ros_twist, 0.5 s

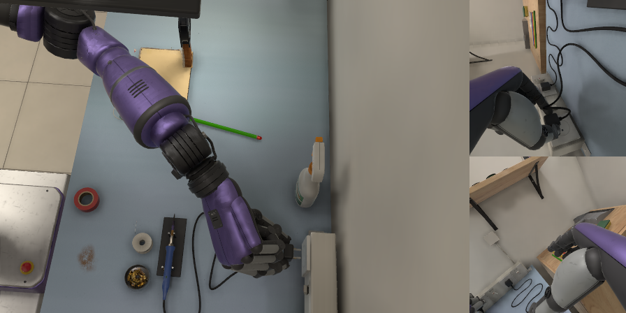R 711 -511 215, 75 56 -36, 62 -78 7, 168, tips 26 -19 216, 37 182 218, 7 183 219, -22 184 213, -49 181 180. L 1102 -141 93, 82 -2 -57, 2 100 -1, 13, tips 27 -54 217, 28 -109 219, 11 -78 109, -18 -74 98, -39 -73 89. Camera 991 -409 1196, -1 42 -91, 100 6 2

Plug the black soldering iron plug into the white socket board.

right_twist: {linear: {x: 0.000, y: 0.000, z: 0.000}, angular: {x: 0.00, y: 0.00, z: 0.00}}
right_gripper: {position: 0.168}
right_thumb: {thumb_x: 0.000, thumb_y: 0.000, thumb_z: 0.000}
right_index: {index_x: 0.000, index_y: 0.000, index_z: 0.000}
right_middle: {middle_x: 0.000, middle_y: 0.000, middle_z: 0.000}
right_ring: {ring_x: 0.000, ring_y: 0.000, ring_z: 0.000}
right_little: {little_x: 0.000, little_y: 0.000, little_z: 0.000}
left_twist: {linear: {x: 0.010, y: 0.003, z: -0.054}, angular: {x: -0.01, y: 0.01, z: 0.00}}
left_gripper: {position: 0.000}
left_thumb: {thumb_x: 0.002, thumb_y: 0.000, thumb_z: 0.002}
left_index: {index_x: 0.000, index_y: 0.000, index_z: 0.000}
left_middle: {middle_x: 0.000, middle_y: 0.000, middle_z: 0.000}
left_ring: {ring_x: 0.000, ring_y: 0.000, ring_z: 0.000}
left_little: {little_x: 0.000, little_y: 0.000, little_z: 0.000}
